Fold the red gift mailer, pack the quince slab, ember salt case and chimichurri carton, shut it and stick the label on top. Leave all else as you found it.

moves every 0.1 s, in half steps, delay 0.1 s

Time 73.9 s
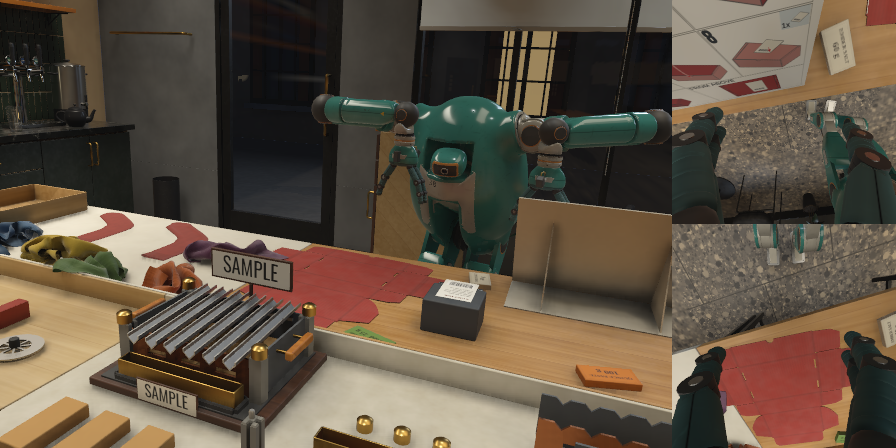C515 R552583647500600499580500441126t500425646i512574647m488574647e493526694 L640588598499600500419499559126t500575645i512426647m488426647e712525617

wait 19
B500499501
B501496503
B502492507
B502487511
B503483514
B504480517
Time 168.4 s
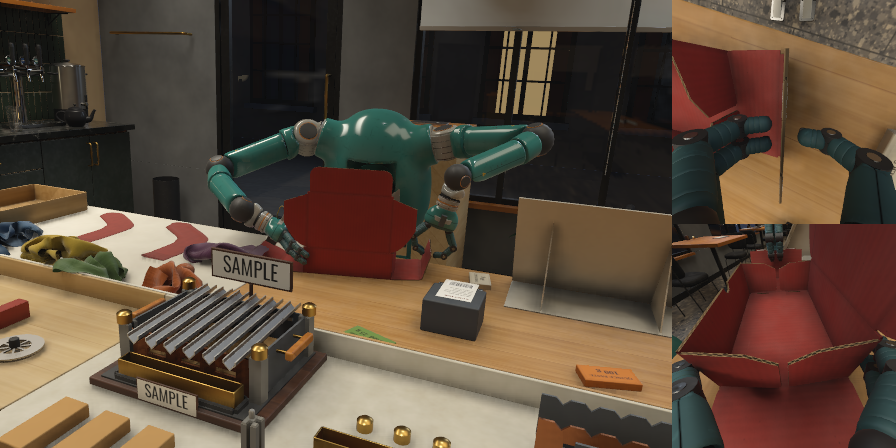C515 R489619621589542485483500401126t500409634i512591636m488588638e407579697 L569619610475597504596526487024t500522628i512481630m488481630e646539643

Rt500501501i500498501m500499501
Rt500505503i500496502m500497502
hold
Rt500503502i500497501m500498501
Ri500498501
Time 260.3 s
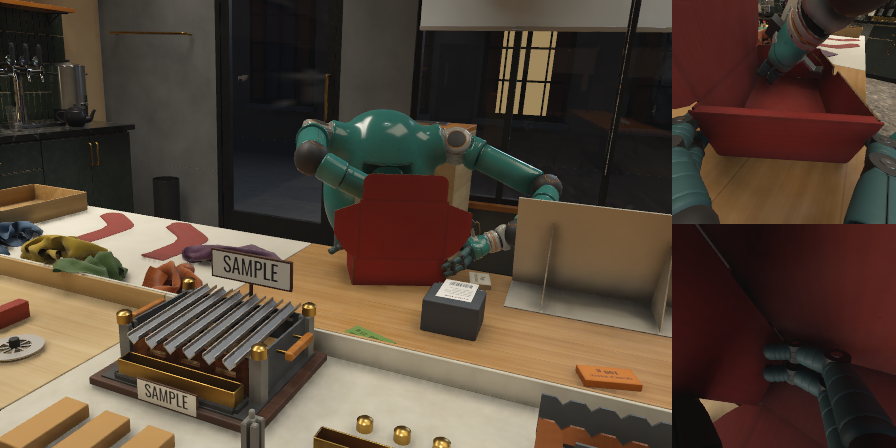C515 R522625589445564447583546469067t500405632i512490627m488487625e486555622 L575621606406534491491500600126t500589636i512413637m488414639e669580671

hold
hold
hold
R492516496492502503500
R490518495489504504500e517504500
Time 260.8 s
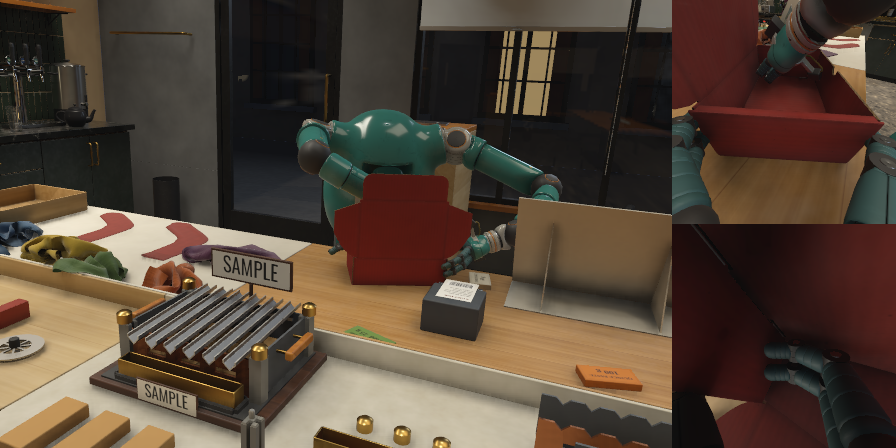C515 R521625589443562446582547467063t500408634i512490629m488488626e488554622 L575621606406534491491500600126t500589636i512413637m488414639e668580671

R487522494489506504500t500496497i500494494e522502501
R487522494489508504500t500495498i500491491m500496498e520508502
R488520496491506503500i500489489m500494497e511512502
R489518498t500505505i500490489m500493497e504510501
Rt500513510i500491491m500493498
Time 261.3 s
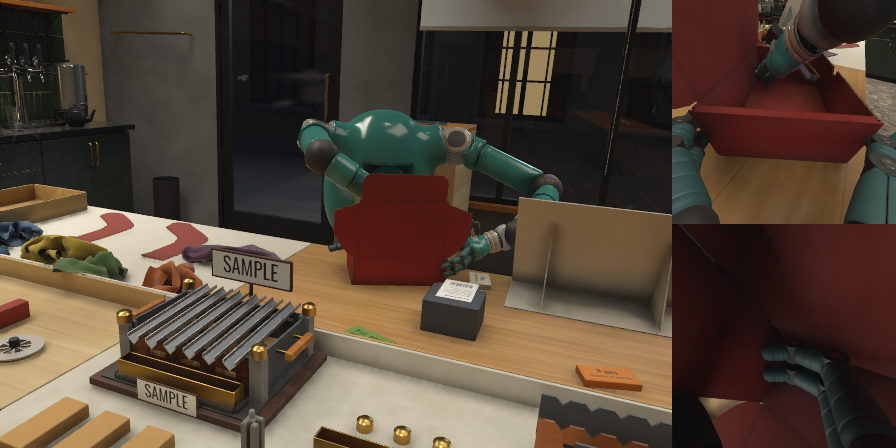C515 R521625588438557445579549463071t500399628i512487624m488487624e493554623 L575621606406534491491500600126t500589636i512413637m488414638e668580671

Rt500515511i500493495m500493498
Lt500482508i500519508m500520508
R489524500494502496500
R491528499494500494500t500505503i500509510
R489530500494500494500t500509506i500511511
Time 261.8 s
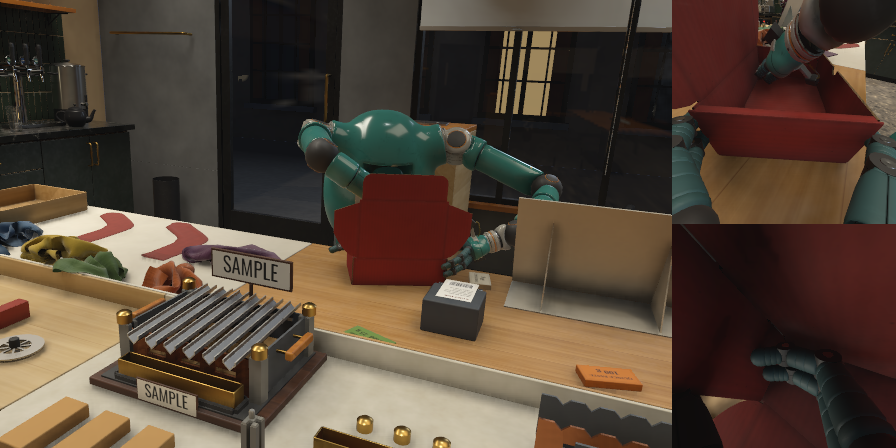C515 R521625588439557445579549464063t500404632i512480618m488486625e492553622 L575621606406534491491500600126t500589636i512413637m488414638e668580671

Rt500513508
Rt500513509i500508508
Ri500499500
Rt500510508i500496497 Lt500487507i500514507m500515507
R489528500 Lt500496503i500505503m500505503
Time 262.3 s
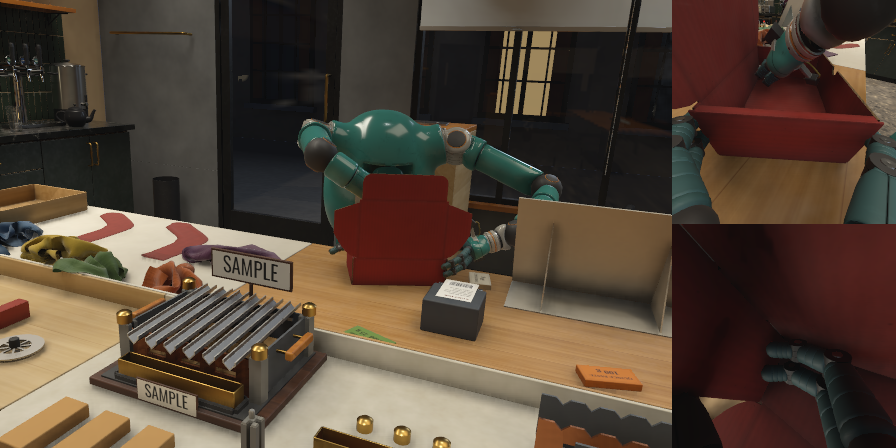C515 R522625588441558444580549465066t500405632i512492630m488485625e492553622 L575621606406534491491500600126t500589636i512413637m488414638e668580671

R492528501492502494500 Lt500501499i500499499m500499499
R492528501493500492500 Lt500502498i500498498m500498498
Li500499499
hold
R491530499492502494500 Lt500499501
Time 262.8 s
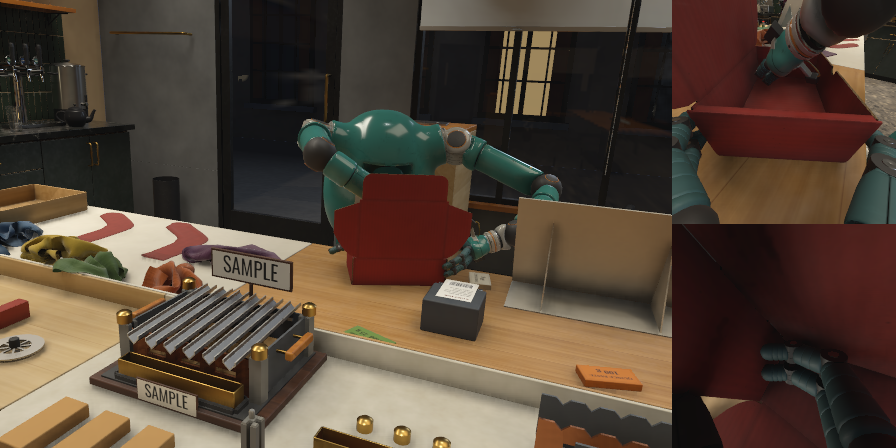C515 R522625588442559444581548466065t500404632i512487626m488485625e491553622 L575621606406534492491500600126t500591634i512409635m488411636e668580671

Lt500499501i500501501
hold
Rt500502503i500499499m500494497
Rt500505504 Li500502501
Rt500510507 L499502496
Rt500516511i500499499 L498502494i500502501
Rt500514510m500494498 L498502494
Rt500514509
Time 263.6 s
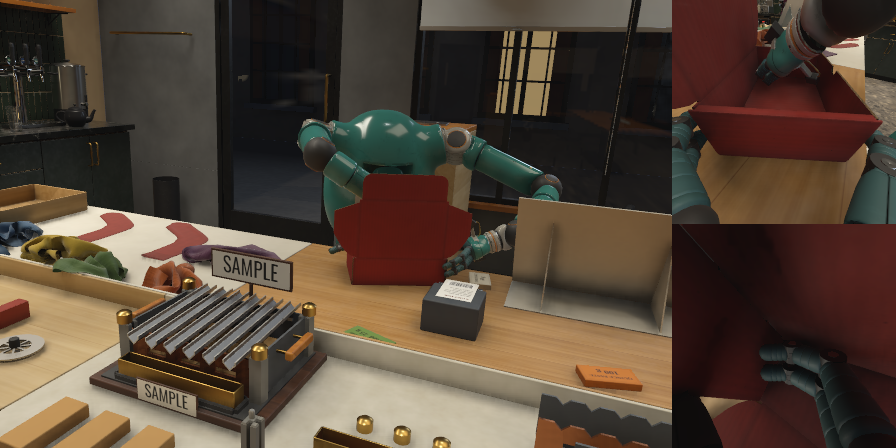C515 R522625588442559443581547466064t500404632i512486625m488485626e491553622 L575621606406534492491500600126t500591635i512410636m488411636e668580671

Li500501501
hold
R491520499
R496504499e500496500 Lt500499500
R504492499e513478502
R516484498t500494497e527474503
R521484499t500489494m500495497
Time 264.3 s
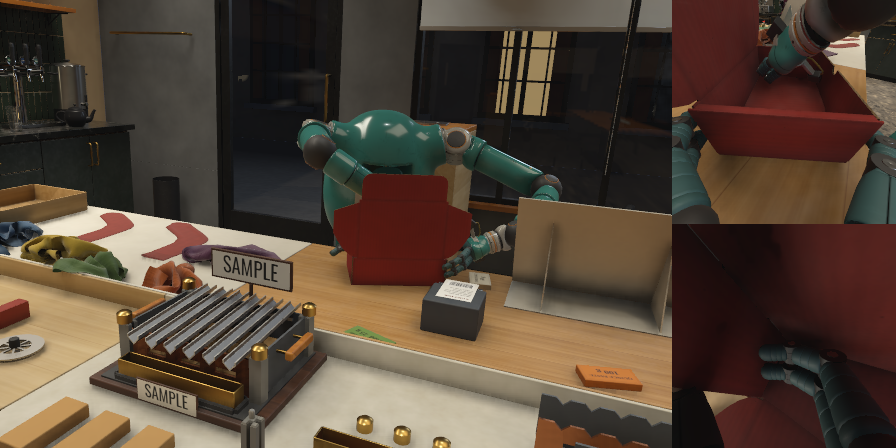C515 R522624589443559443582546466055t500413637i512486625m488483627e492550622 L575621605406534492491500600126t500590634i512410636m488411636e668580671

R513492502t500488493
Rt500496497m500499500
Rt500501500 Lt500499501
hold
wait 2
R498504501
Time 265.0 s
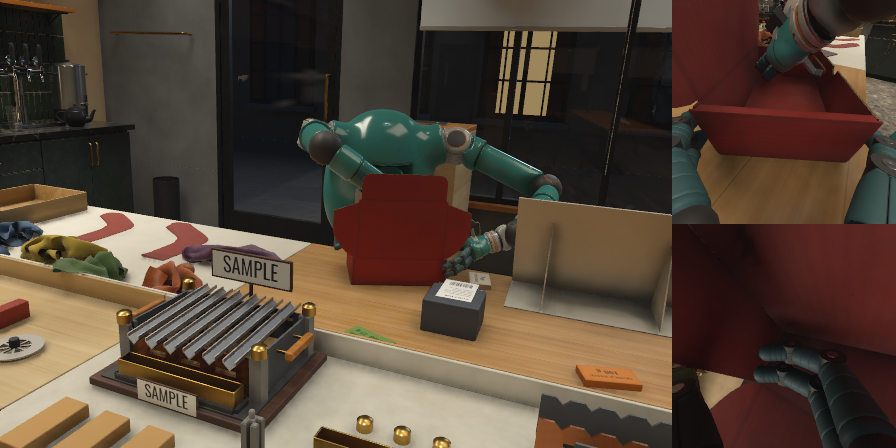C515 R525622589443558442582544464061t500404632i512486625m488478624e495548623 L575621605406534492491500600126t500590635i512410636m488411636e668580671

hold
hold
hold
R513482502e516478503
R526466501e530460506
R522474501e521470505
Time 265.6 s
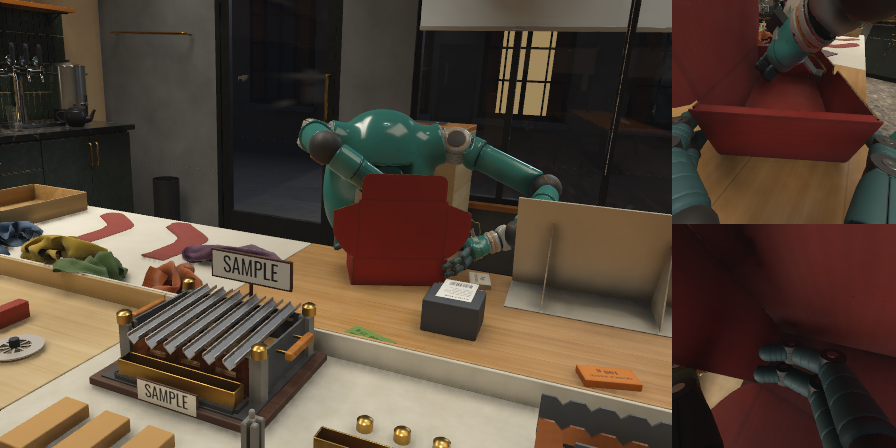C515 R526621589443558442582544464061t500404632i512486625m488478624e496546623 L575621605406534492491500600126t500590635i512410636m488411636e668580671

R507492502
hold
hold
hold
hold
R498462501525494491500 Lt500504498i500499500m500502503
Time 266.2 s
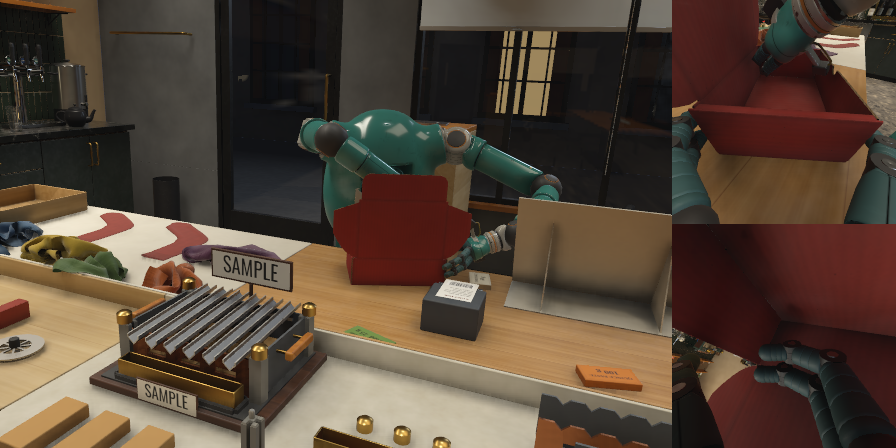C515 R529617589443558442582544464061t500404632i512486625m488478624e499542624 L575621605406534492491500600126t500590635i512410636m488411636e668580671

R495424504547490482500 Lm500502502
R486412515550490472500 Lt500504498m500503503
R475426532545496465500 Lt500498502i500504502m500502501
R458438549538506457500 Lt500492505i500508504m500506503
R445450562534512452500e358472535 Lt500486508i500512506m500510505
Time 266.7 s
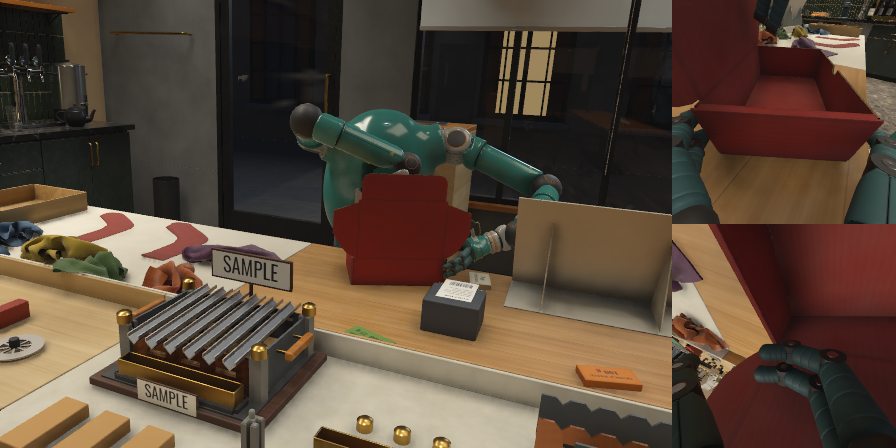C515 R526601593460584463592537483061t500404632i512486625m488478624e479529625 L575621605406534491491500600126t500594633i512409636m488413638e668580671

R440456570531516449500 Lt500487507i500511506m500511505
R438456571531518449500 Lt500487506m500511505
R438458571532518451500 Lt500488506i500510505m500511505
R440462565530516453500 L496502501
R444478541519510470500 L473500507e493516498
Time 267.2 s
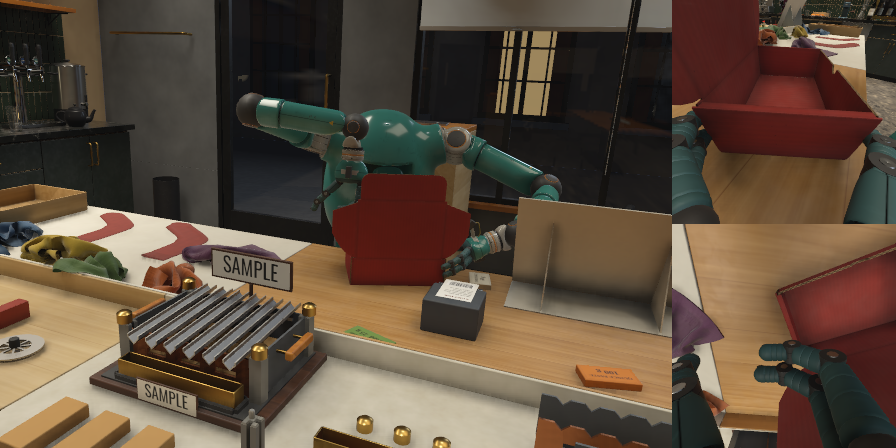C515 R511589612501600492597497476061t500404632i512486625m488478624e440526640 L575621605406534491491500600126t500589636i512413638m488415639e668580671

R446494517509504488500 L450500513500502500500e484524491
R450502503 L438500511500508500500
R449502501 L437500503500514500500
R449502501 L436502499500518500500
R452500502 L442500497500518500500
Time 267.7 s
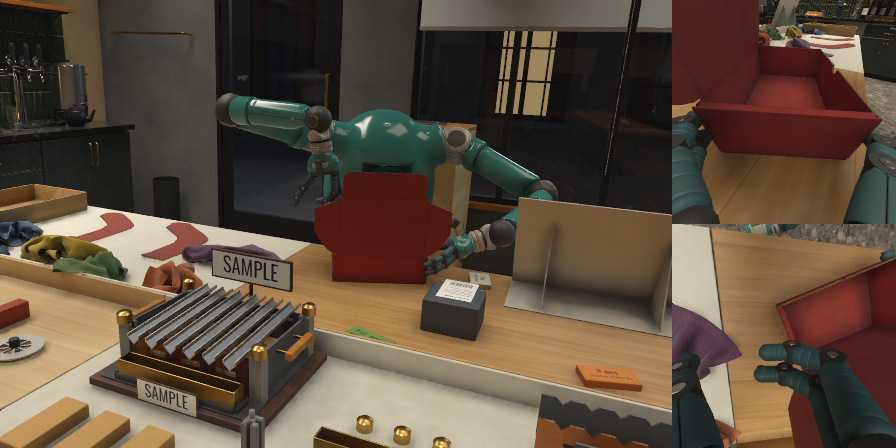C515 R498586617514599500595486471061t500404632i512486625m488478624e424527655 L562621607406534497496500600126t500589636i512413638m488415639e663584666

R470500500 L465500497500512500500
L489500498
hold
L500500500
hold
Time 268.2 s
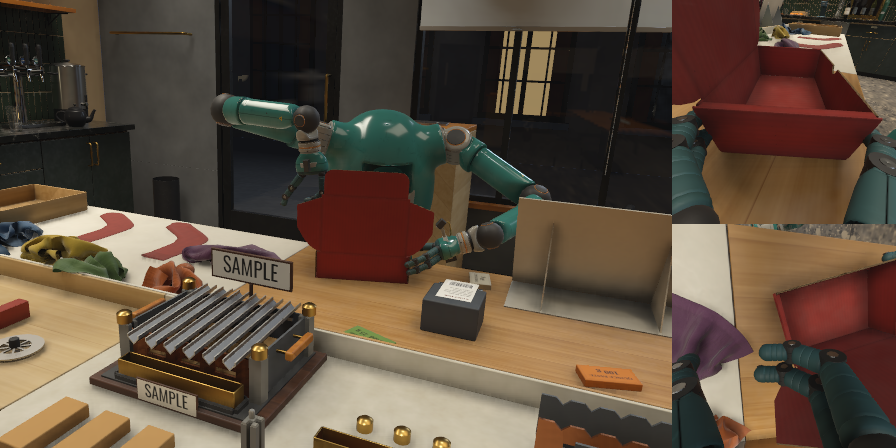C515 R491586617514599501595487471061t500404632i512486625m488478624e420528660 L554621607406534505505500600126t500589636i512413638m488415640e657586660

hold
L501500502m500512505
R500498500
L501500502
hold
hold
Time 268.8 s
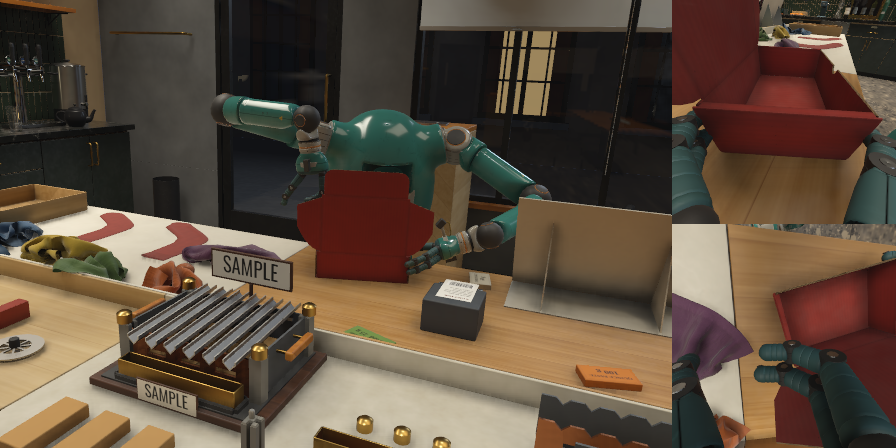C515 R491586617514599501595487471061t500404632i512486625m488478624e421528660 L554621607406534505505500600126t500589636i512413638m488415640e657586660

hold
Lt500494503i500505503m500506503
Lt500499500i500500501m500500501
Lt500501499i500498499m500498499
Lt500503498i500498498m500498498
Lt500504497i500497497m500497497
Lt500509492i500490493m500488492
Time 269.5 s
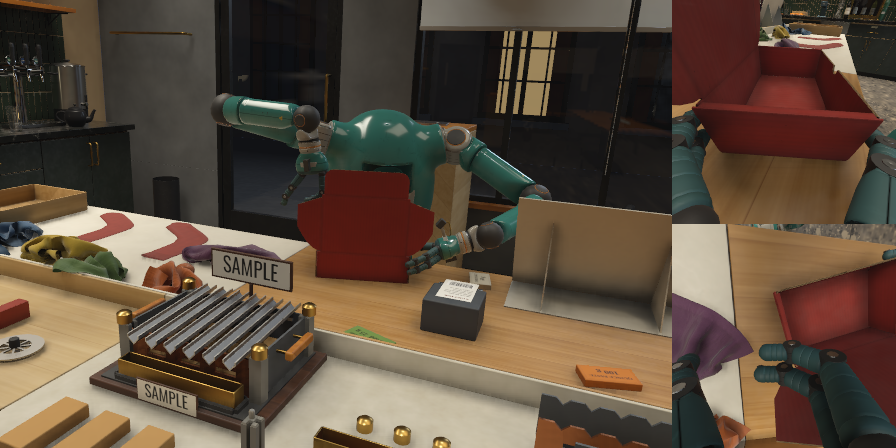C515 R491586617514599501595487471061t500404632i512486625m488478624e420528660 L554621608406534505505500600126t500591634i512411637m488413639e657586660

Lt500509492i500488492m500486491
Li500490494m500488493
hold
hold
hold
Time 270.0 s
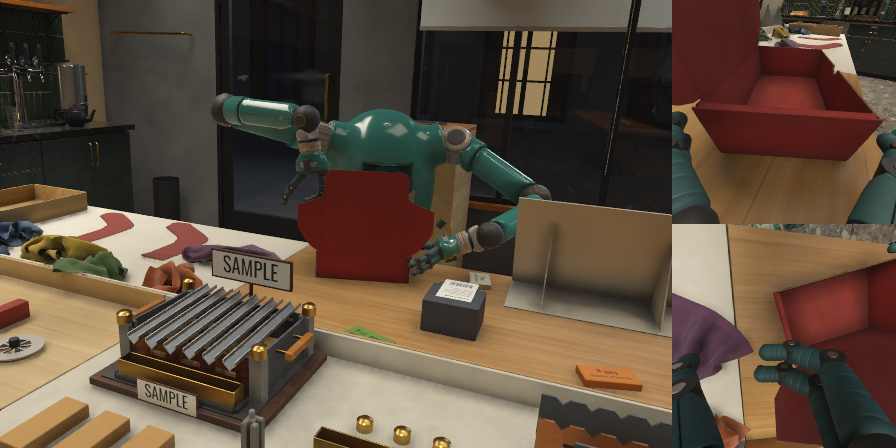C515 R491586617514599501595487471061t500404632i512486625m488478624e420528660 L554621608406534505505500600126t500601626i512398629m488397629e657586660

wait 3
L519496500
L551490499e527480518
L571480498501500497500
L573468498501500496500
L561454506498504488500
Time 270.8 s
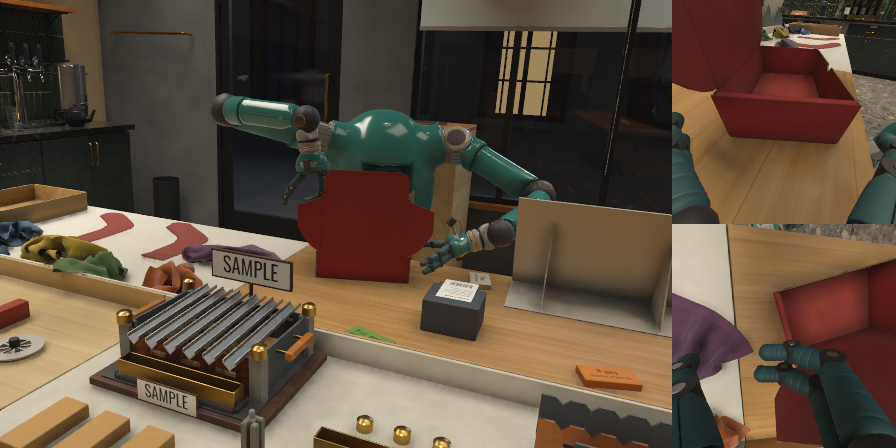C515 R491586617514599501595487471061t500404632i512486625m488478624e420528660 L563618607406534505505500600126t500601626i512398629m488397629e662583663

L547440520498510475500
L536430525496514465500
L533430529496516459500
L525448523498512469500
L512474511499506485500
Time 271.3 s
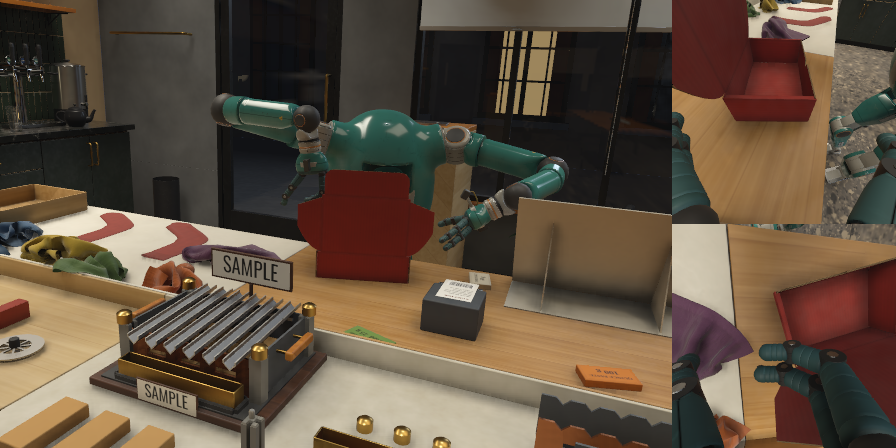C515 R491586617514599501595487471061t500404632i512486625m488478624e420528660 L577603612418556511514500599126t500601626i512398629m488398629e669563665

hold
hold
hold
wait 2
Lt500498503i500504503m500504503
Lt500489510i500513509m500513509
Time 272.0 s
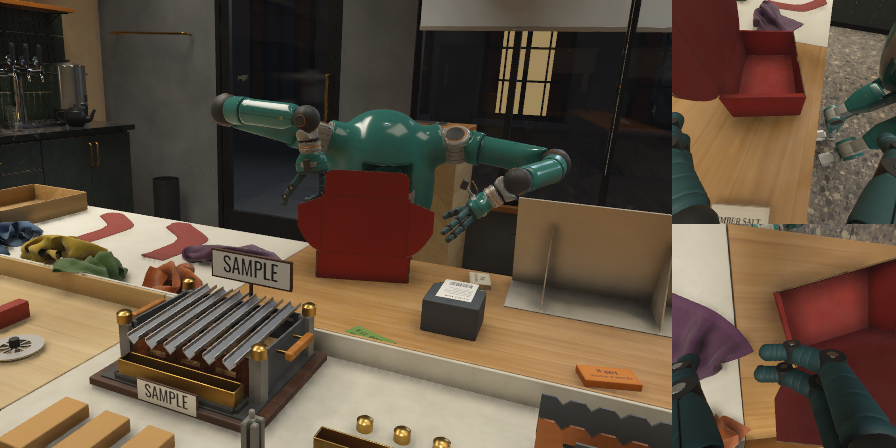C515 R491586617514599501595487471061t500404632i512486625m488478624e421528660 L578599614422561513516500599126t500601626i512398629m488398629e670559665

Lt500480516i500522515m500522515
Lt500477516i500523514m500524514
Li500517510
hold
hold
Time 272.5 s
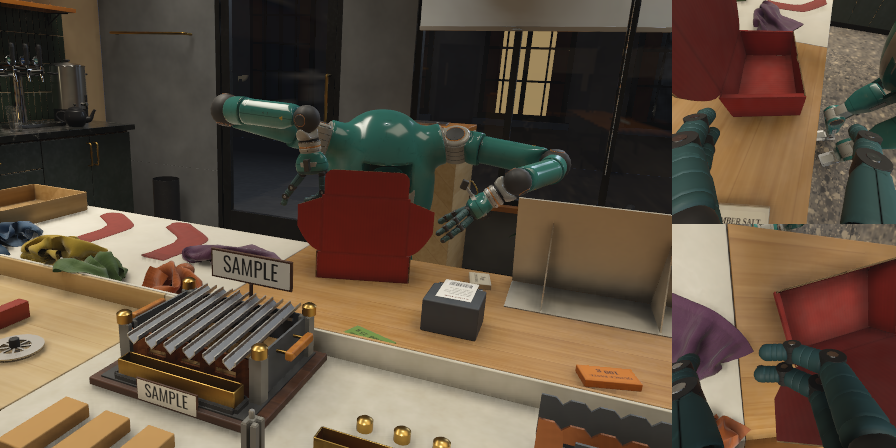C515 R491586617514599501595487471061t500404632i512486625m488478624e420528660 L578599613422561513516500599126t500578644i512422644m488422645e670559665

hold
hold
Rt500503502i500509509m500510510
Rt500510507i500536524m500535524
Rt500516511i500559526m500574526
Rt500517511i500568514m500580514
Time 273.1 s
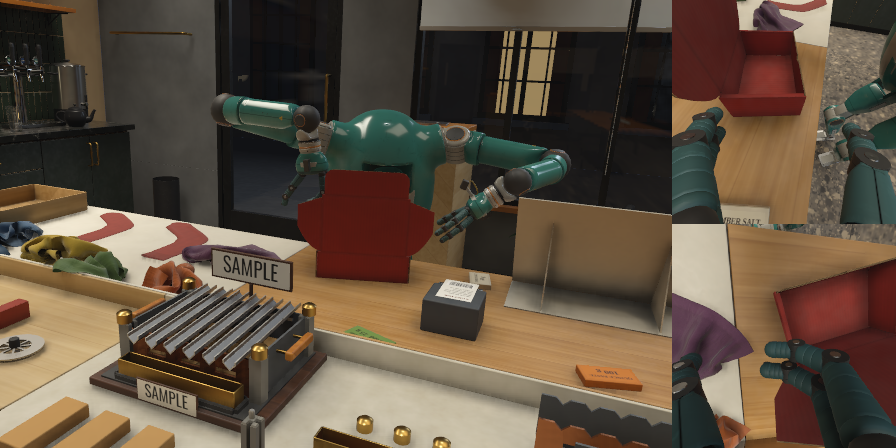C515 R491586617514599501595487471068t500407634i512496635m488488635e420528660 L578599613422561513516500599126t500575645i512426647m488426646e670559665

Rt500512507i500556500m500562500
Ri500535494m500534493
Rt500503501
hold
Ri500503499 L504498499497502497500
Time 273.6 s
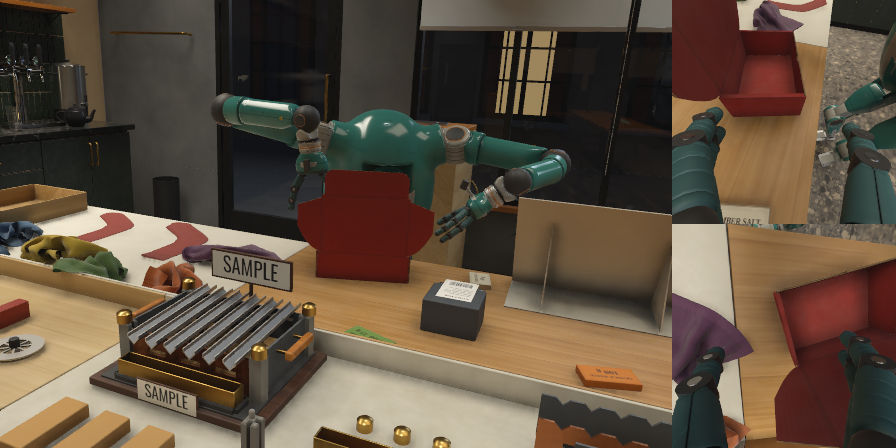C515 R491586617514599501595487471126t500424645i512571647m488572647e420528660 L578599613422561513516500599126t500575645i512426647m488426646e670559665

Rm500501500 L517482488486508486500
L530464477476516473500e493452486
L537454472470520464500
L539456472470520462500
L539456472468518464500
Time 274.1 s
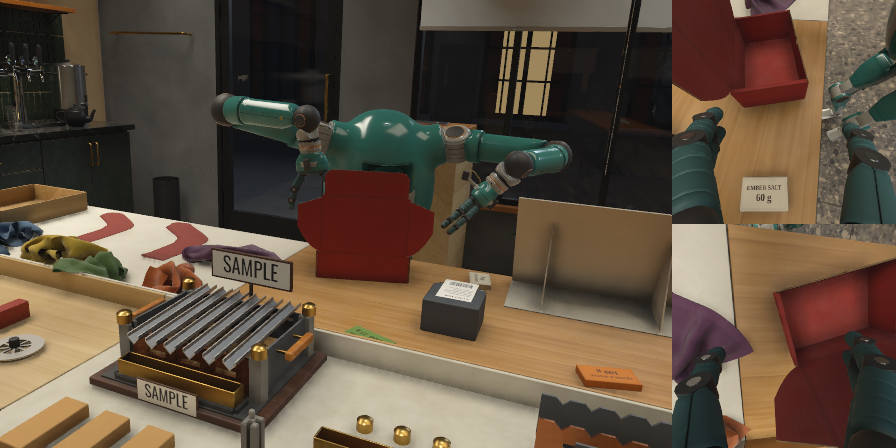C515 R491586617514599501595487471126t500425645i512574646m488574647e421528660 L584593609435576510528511596126t500575645i512426647m488426646e668551662

L539456472468520464500
L539456473468520464500
L538458474468520464500
L538458474468520464500
L535458473470518462500
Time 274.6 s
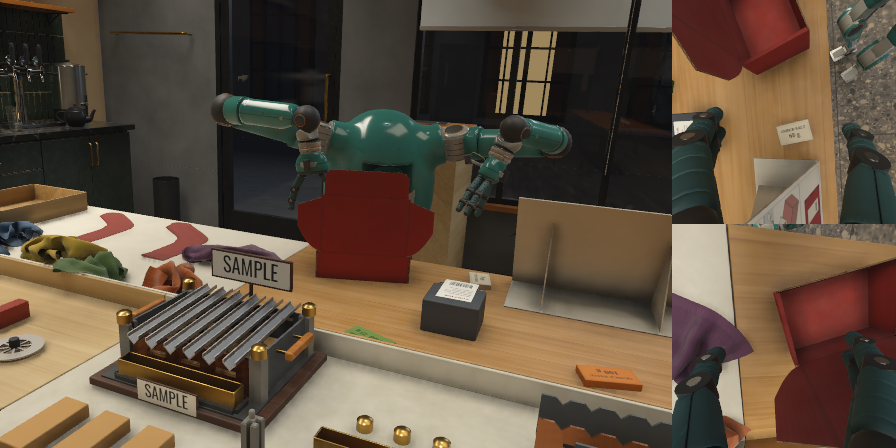C515 R491586617514599501595487471126t500425645i512574646m488574647e421528659 L596582602464593494550525583126t500575645i512426647m488426646e666541660

L529454473470518462500
L520450474468520463500
L513444472468522463500
L509442471467522461500e481468490
L507442472465520461500e482468491
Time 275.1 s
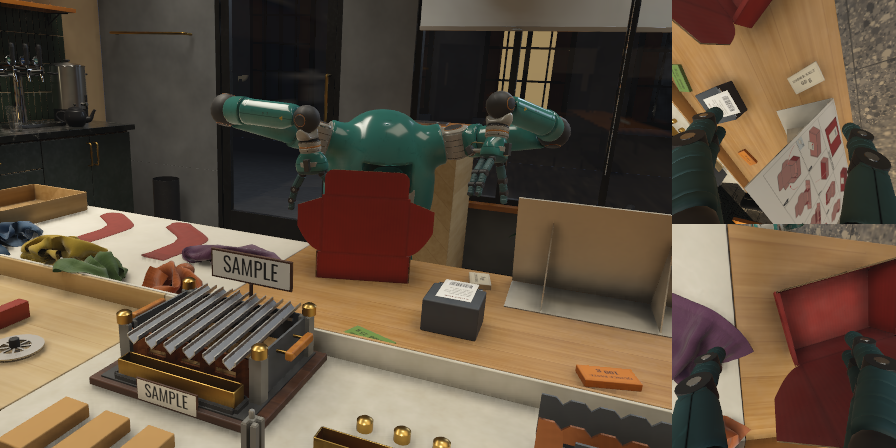C515 R491586617514599501595487471126t500425645i512574646m488574647e421528659 L603569594494595469573525563126t500575645i512426647m488426646e662533658

L507440472465520461500e485472495
L506440470467522461500e488476496
L506442470467522461500e491478499
L507444472465520461500
L506446475468520464500
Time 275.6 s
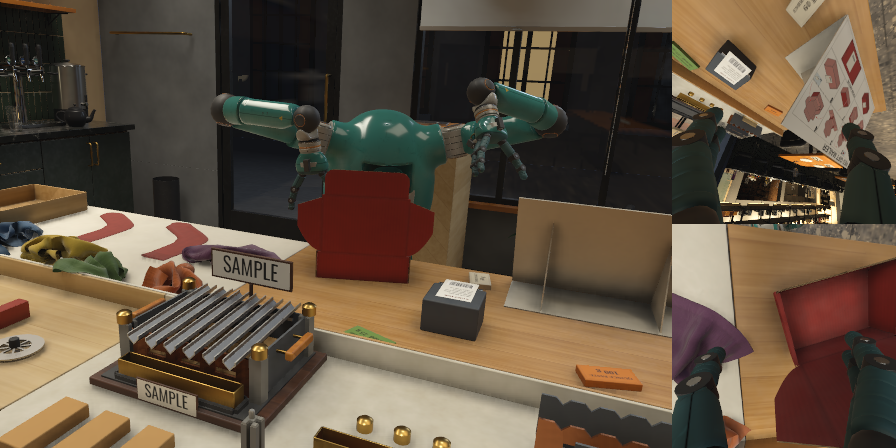C515 R491586617514599501595487471126t500425645i512574646m488574647e421528660 L606552585518578440591510541126t500575645i512426647m488426646e658526656

L505468483481512477500
L502488495493504492500
hold
L500500500
hold
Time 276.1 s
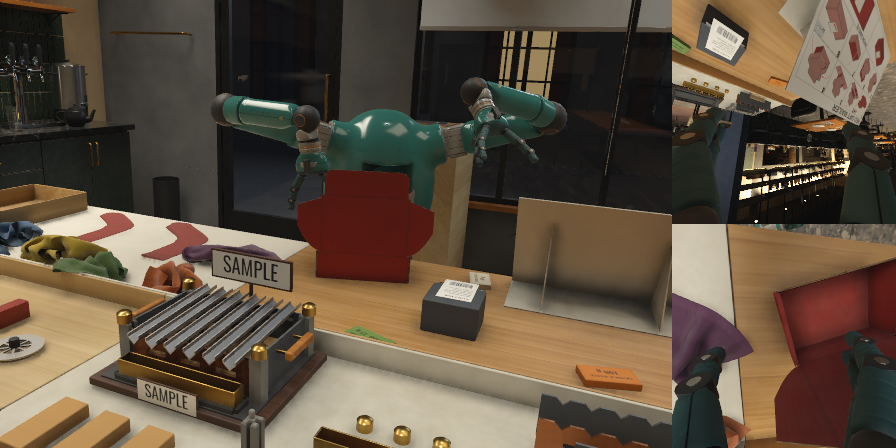C515 R491586617514599501595487471126t500425645i512574646m488574647e421527660 L607544581524564427595499531126t500575645i512426647m488426646e658524657

B500501498
B501504495
B502508492
B503511490
B504513487
B505516484
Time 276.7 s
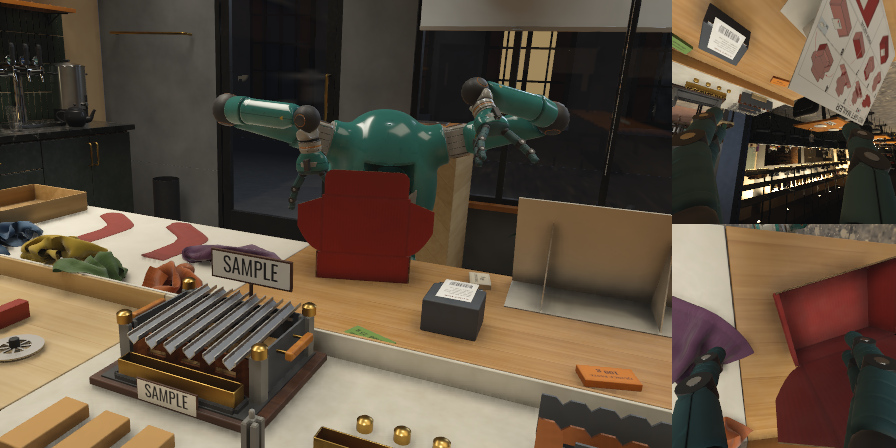C515 R492586618514599500594487469126t500425645i512574646m488574647e422527662 L607544579523565427596500529126t500575645i512426647m488426646e659524653

B505519481
B506521478
R502500499 B507524475
B508526473
B508528471
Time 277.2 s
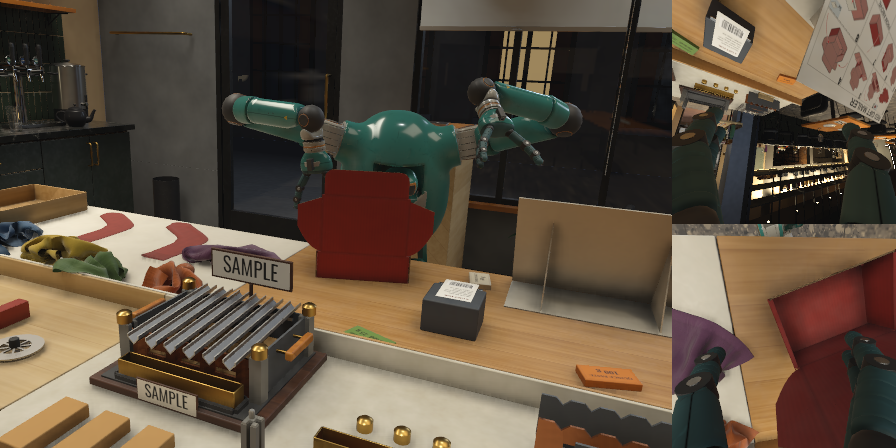C515 R494586619514599499592487462126t500425645i512574646m488574647e428527668 L606544572517565426598500522126t500575645i512426647m488426646e664524642

B509531469
B510533467
B510534465
B511535463
B511536462
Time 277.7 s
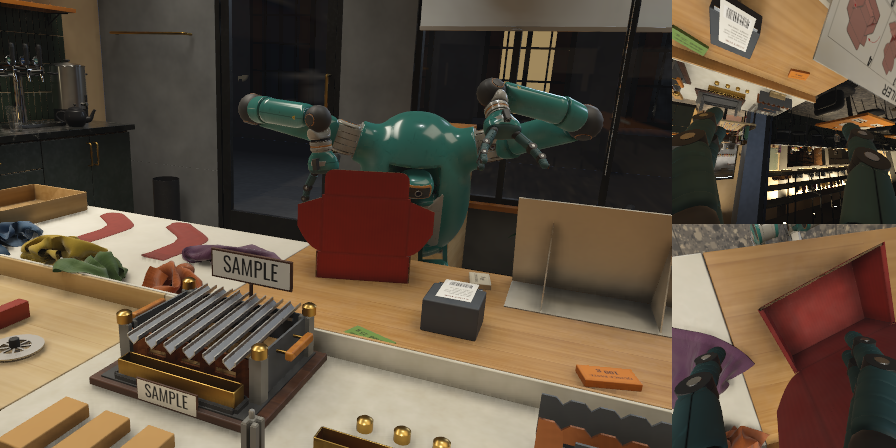C515 R499586621514599498586487451126t500425645i512574646m488574647e439527678 L604544561508565424600500510126t500575645i512426647m488426646e670524623

B512537462
B512538461
B512539460
B512539460
B512539460
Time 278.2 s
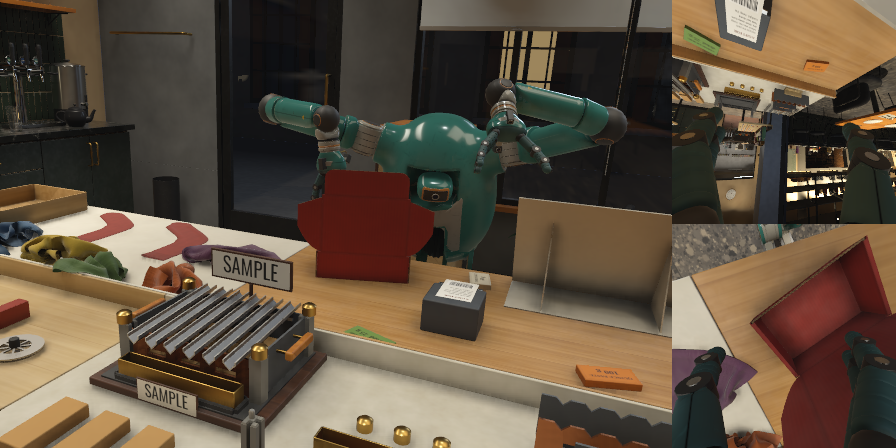C515 R504586623513599496578487439126t500425645i512574646m488574647e454528687 L600544547497565424600500495126t500575645i512426647m488426646e674524600

B512539459
B512539460
B512538461
B511537462
B511536463
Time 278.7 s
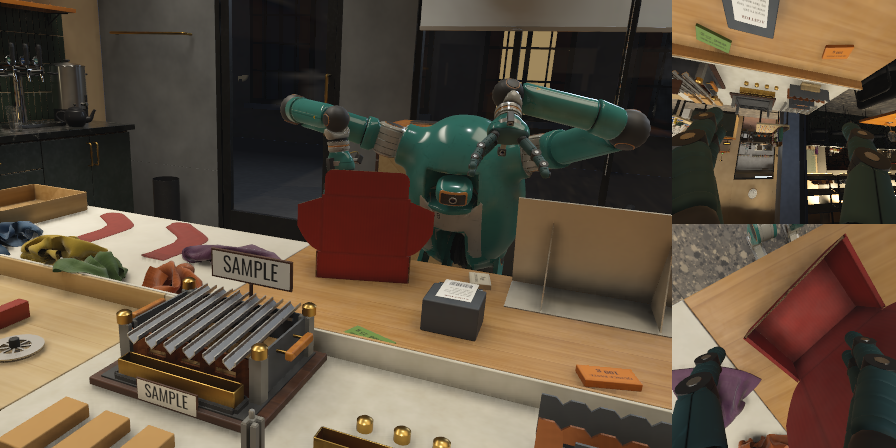C515 R510586624513599494568487428126t500425645i512574646m488574647e470527695 L593544534485565425598500480126t500575645i512426647m488426646e675524575

B511535464
B510533465
B509532467
B509530469
B508528472
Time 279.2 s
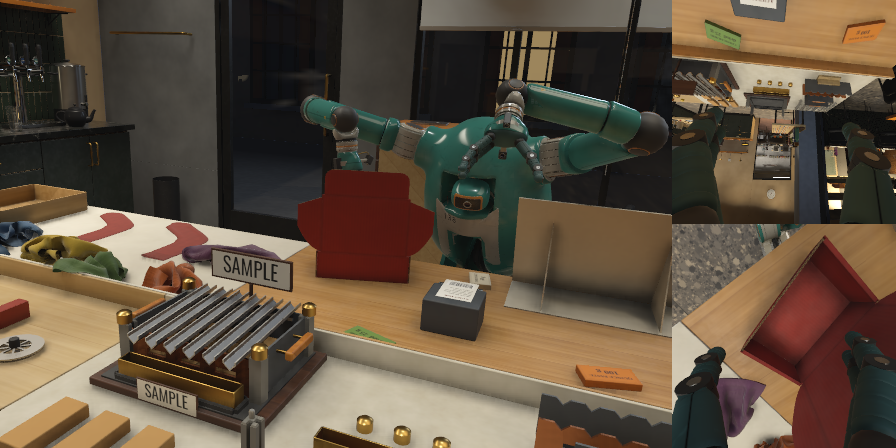C515 R515586623512599492558487419126t500425645i512574646m488574647e485528700 L586544524475565428594500467126t500575645i512426647m488426646e672524553

B507525474
B507523476
B506521479
B505518482
B504515484
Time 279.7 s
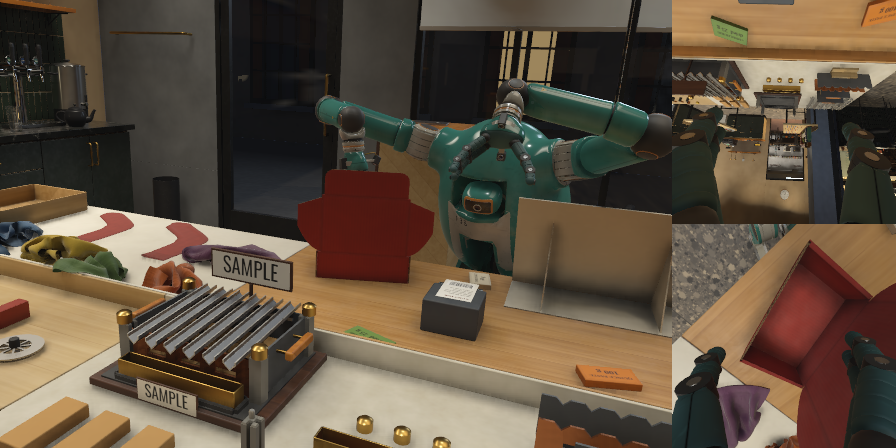C515 R519586623511599491550487414126t500425645i512574646m488574647e497527702 L580544517468565431591500458126t500575645i512426647m488426646e668524538

B504512487
B503509490
B502507494
B501504497
hold
